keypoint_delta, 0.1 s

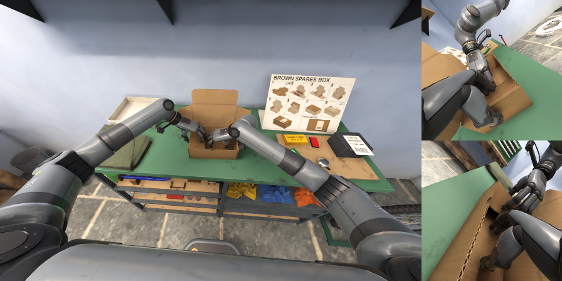R 44 589 461, 1 98 19, -98 -3 17, 64, tips 15 7 123, 27 89 124, 6 86 124, -16 86 121. L -82 545 464, 13 99 -1, -99 13 2, 52, tips 17 -13 123, 27 -81 125, 6 -81 124, -16 -82 121. Base. Head 4 50. Camera 608, 0 76 64, 100 0 0

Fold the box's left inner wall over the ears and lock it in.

R503520502498499496506501495t502503500i500497500m500500500r500500500 L505505504483499500493505500t500500500i500500500m500500500r500500500 B500500500
